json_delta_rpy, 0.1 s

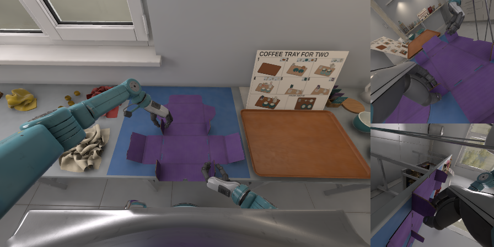R 302 -113 837, 88 0 -47, 0 100 0, 20, tips 15 29 124, 21 64 125, 4 64 125. L 503 109 834, -12 0 -99, 0 100 0, 20, tips 15 -29 125, 22 -64 125, 4 -64 125. Base. Head 0 56. Camera 115 0 1427, 56 0 -83, 0 -100 0

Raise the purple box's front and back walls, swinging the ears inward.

{"right": {"grip": 0.17, "thumb": {"thumb_x": -0.7, "thumb_y": 2.2, "thumb_z": -0.4}, "middle": {"middle_x": 0.0, "middle_y": -3.1, "middle_z": -0.1}}, "left": {"grip": 0.17, "thumb": {"thumb_x": -0.1, "thumb_y": -4.3, "thumb_z": 0.0}, "index": {"index_x": -1.0, "index_y": 2.0, "index_z": 0.0}, "middle": {"middle_x": 0.0, "middle_y": 2.9, "middle_z": 0.0}}}
